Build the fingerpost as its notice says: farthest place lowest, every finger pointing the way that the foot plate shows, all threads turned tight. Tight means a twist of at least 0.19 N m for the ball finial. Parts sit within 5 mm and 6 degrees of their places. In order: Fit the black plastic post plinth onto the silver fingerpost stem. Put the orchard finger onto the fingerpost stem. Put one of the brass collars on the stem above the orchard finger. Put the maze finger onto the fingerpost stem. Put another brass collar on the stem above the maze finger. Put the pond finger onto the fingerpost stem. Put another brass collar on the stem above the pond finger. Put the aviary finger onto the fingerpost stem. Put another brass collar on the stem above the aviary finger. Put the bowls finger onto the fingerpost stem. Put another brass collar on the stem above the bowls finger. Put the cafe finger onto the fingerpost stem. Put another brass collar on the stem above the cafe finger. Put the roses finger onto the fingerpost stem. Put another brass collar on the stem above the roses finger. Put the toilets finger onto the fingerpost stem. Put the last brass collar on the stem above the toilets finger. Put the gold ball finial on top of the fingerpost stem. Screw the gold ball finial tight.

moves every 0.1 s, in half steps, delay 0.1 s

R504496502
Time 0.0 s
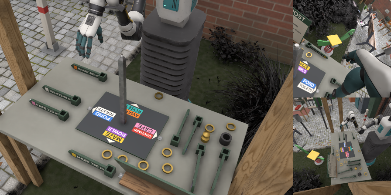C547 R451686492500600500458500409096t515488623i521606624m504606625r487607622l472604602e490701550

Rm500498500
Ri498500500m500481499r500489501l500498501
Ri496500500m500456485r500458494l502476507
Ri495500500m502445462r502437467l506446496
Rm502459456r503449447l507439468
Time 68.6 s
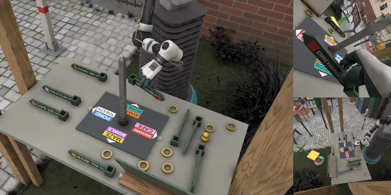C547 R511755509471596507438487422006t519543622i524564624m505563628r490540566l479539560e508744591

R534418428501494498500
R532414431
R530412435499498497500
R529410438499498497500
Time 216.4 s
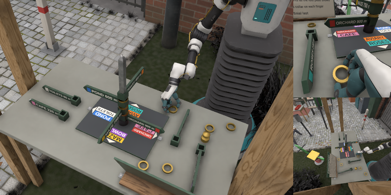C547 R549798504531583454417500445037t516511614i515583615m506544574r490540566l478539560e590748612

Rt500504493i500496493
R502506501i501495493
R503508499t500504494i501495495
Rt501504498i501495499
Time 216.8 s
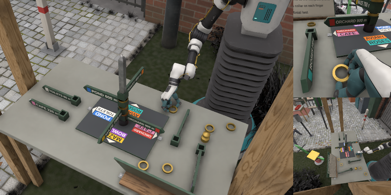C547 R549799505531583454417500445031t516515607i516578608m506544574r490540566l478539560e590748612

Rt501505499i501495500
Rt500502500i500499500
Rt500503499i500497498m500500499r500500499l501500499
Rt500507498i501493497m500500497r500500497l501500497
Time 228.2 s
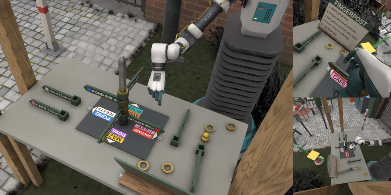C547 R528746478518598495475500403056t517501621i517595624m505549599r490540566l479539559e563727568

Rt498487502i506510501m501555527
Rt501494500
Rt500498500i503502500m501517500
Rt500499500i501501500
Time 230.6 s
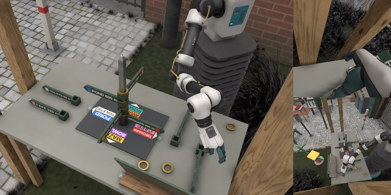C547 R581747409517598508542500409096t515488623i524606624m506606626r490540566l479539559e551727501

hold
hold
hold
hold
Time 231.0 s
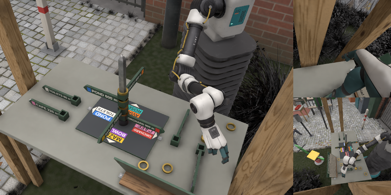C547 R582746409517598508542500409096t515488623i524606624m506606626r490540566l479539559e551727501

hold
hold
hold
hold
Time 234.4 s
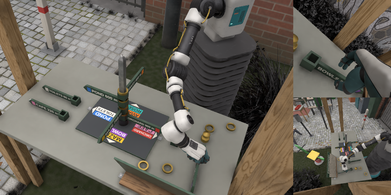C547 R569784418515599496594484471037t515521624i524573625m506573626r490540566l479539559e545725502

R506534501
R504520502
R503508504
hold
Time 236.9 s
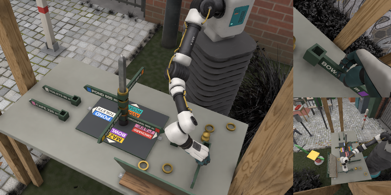C547 R573780418514599495594485470006t519543623i523565624m504563628r490540566l479539559e545727504

R499416493496502504500
R494430495497502505500
R492444494498502504500
R496466498
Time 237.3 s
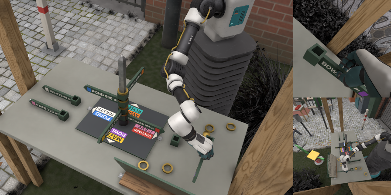C547 R572767416511599493594488469005t519543623i523565624m504563628r490540566l479539559e541724504

hold
R501494503
hold
hold
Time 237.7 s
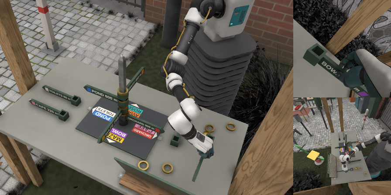C547 R571765416510599493594488469005t519543623i523565624m504563628r490540566l479539559e540724504

hold
R497472501499502502500
R493448496496502504500
R486422493495504506500
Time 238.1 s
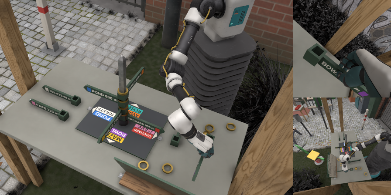C547 R571761415509599491594489468005t519543623i523565624m504563628r490540566l479539559e539723503

R481404493496506509500
R476390490496506509500
R471388490496508509500
R462390488496508507500
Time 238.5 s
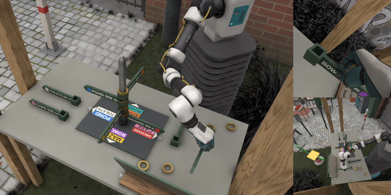C547 R565741412502599488593493464005t519543623i523565624m504563628r490540566l479539559e534716501

R453396486496508507500
R446400482497508505500
R440402481497510505500
R438404480497510505500
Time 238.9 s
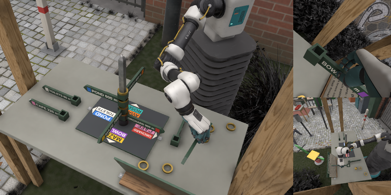C547 R554722408498599486591496459005t519544622i523565624m504563628r490540566l479539559e532706495

R436404479498512504500
R441402479498512504500
R445402479500512504500
R450398479501514503500
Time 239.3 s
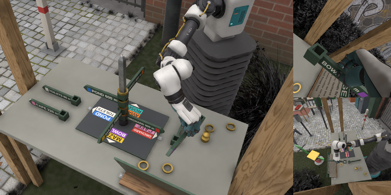C547 R543706404494599485588498453005t519544622i523565624m504563628r490540566l479539559e534697490

R452396480499514502500
R459406484499512502500
R468420488501512503500
R480440495501508503500
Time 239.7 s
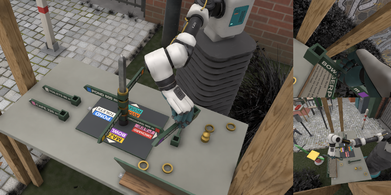C547 R532686399492599487583499444005t519544622i523565624m504563628r490540566l479539559e544674480

R489458499499506502500
R495478502
hold
R504494504499500502500
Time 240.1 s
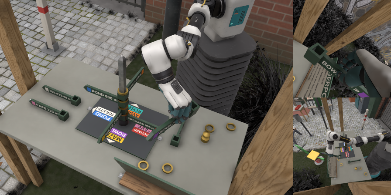C547 R530681398491599487581500442005t519544622i523565624m504562628r490540566l479539559e546667479

hold
R504494506
B499499500
B497498500
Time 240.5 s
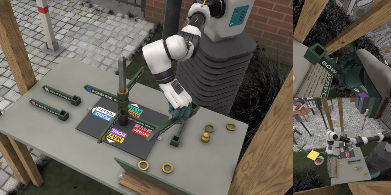C547 R530681398491599487581500442005t519544622i523565624m504562628r490540566l479539559e546667479

B494496500
B491493500
B488490500
B485488500
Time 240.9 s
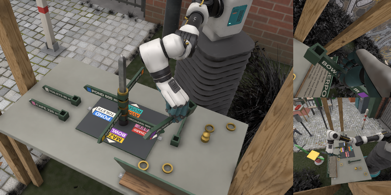C547 R526681400491599487581500442005t519544622i523565624m504562628r490540566l479539559e542667481

B482486500
B479483500
B476481500
B474479501
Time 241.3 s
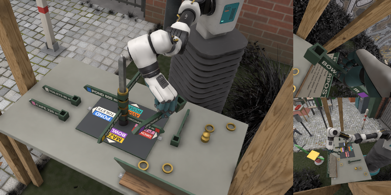C547 R517681405491599487581500442005t519544622i523565624m504562628r490540566l479539559e532667487

B472478501
B469476500
B468475500
B466473500
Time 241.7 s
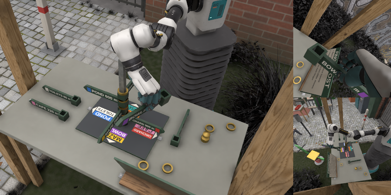C547 R502681413491599487581500442005t519544622i523565624m504562628r490540566l479539559e518667495

B464472500
B463471500
B462470501
B461469501
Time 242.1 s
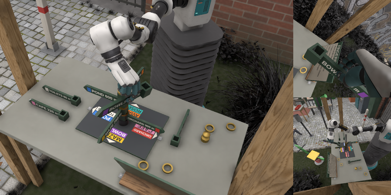C547 R485681423491599487581500442005t519544622i523565624m504562628r490540566l479539559e500667504

B460469500
B460469500
B461469501
B461469501
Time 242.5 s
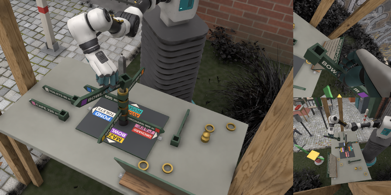C547 R468681432491599487581500442005t519544622i523565624m504562628r490540566l479539559e486667512

B461470500
B461470500
B462470500
B463471500
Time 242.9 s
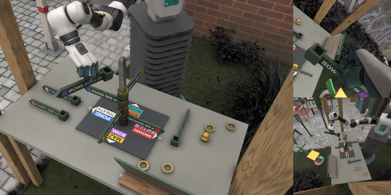C547 R448681443491599487582500442005t519544622i523565624m504562628r490540566l479539559e463667524

B465472501
B467474501
B468475500
B471477500
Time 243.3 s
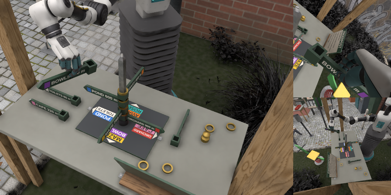C547 R431681452491599487582500442005t519544622i523565624m504562628r490540566l479539559e447667533

B473478500
B475480500
B477482500
B480485501
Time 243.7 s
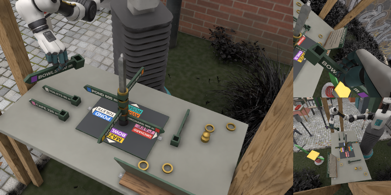C547 R419681459491599487582500442005t519544622i523565624m504562628r490540566l479539559e434667540

B483487501
B486489500
B490491500
B492494500
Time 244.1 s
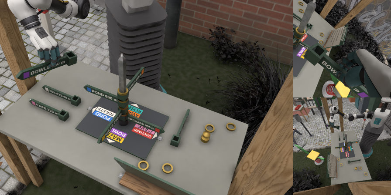C547 R412681462491599487582500442005t519544622i523565624m504562628r490540566l479539559e428667543

B495497500
hold
hold
hold
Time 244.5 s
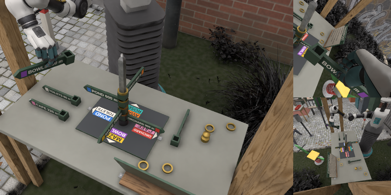C547 R411681463491599487582500442005t519544622i523565624m504562628r490540566l479539559e426667544

hold
hold
hold
R503494508
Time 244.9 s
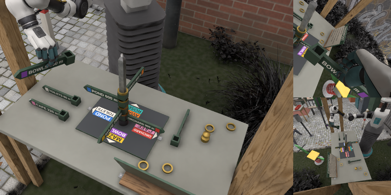C547 R411681463491599487582500442005t519544622i523565624m504562628r490540566l479539559e426667544

hold
hold
hold
hold
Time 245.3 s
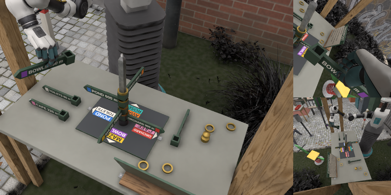C547 R411681463491599487582500442005t519544622i523565624m504562628r490540566l479539559e426667544

R519484507498498499500
R539472506497496496500
R567464504497494496500
R583464504496492494500
R597470502497490492500
